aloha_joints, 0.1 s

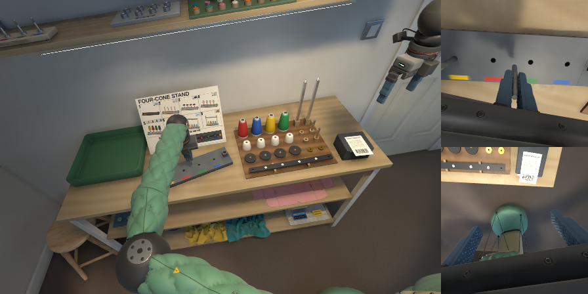R joints 148 49 -119 118 -51 90 -120, 580 -211 424, 0 0 -100, 0 -100 0, 110. L joints 101 48 -107 76 99 -83 14, 926 429 97, 0 0 -100, -21 -98 0, 9. Torso joints 573. Base. Camera 271 464 855, 64 -19 -75, -39 -91 -11
[1.759, 0.831, -1.864, 1.323, 1.730, -1.450, 0.250, 0.08, 2.578, 0.850, -2.080, 2.061, -0.894, 1.564, -2.103, 1.00, 0.573, 0.000, 0.000, 0.000]

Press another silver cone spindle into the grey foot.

[1.757, 0.847, -1.876, 1.293, 1.730, -1.444, 0.203, 0.00, 2.577, 0.851, -2.080, 2.061, -0.895, 1.563, -2.102, 1.00, 0.574, 0.000, 0.000, 0.000]
